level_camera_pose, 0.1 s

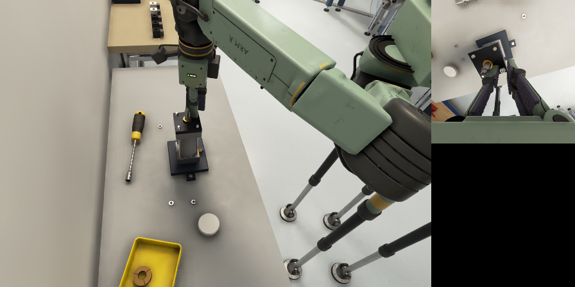R -15 418 440, 0 100 1, 12 -1 99, 16. Base. Camera 584, 6 78 62, 100 -8 0
R496605360500600501512499599016 B500500500

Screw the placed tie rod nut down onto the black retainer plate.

R496604360500600500463499593016
